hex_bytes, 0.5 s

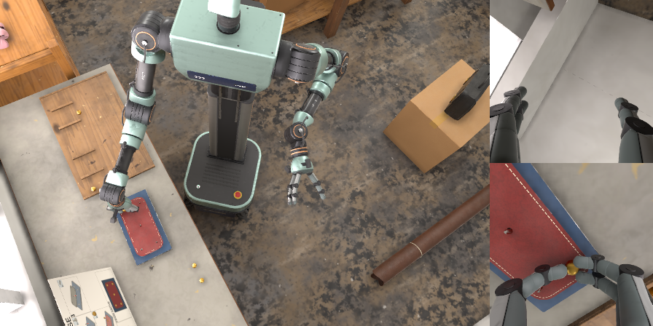R -379 1651 431, -2 100 1, -99 -2 14, 9, tips 0 -14 129, 12 11 131, -12 13 131. L 315 1368 412, 18 23 -96, 85 45 27, 126, tips 0 75 145, 12 -74 147, -12 -74 147. Base. Camera 2539, 6 93 36, 100 -7 0

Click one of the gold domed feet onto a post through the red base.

7FD7FF812800800800FFF8008157F18007ED7FB8007DF7E97FE8037FD800800800000800800800800800800800800800800800800
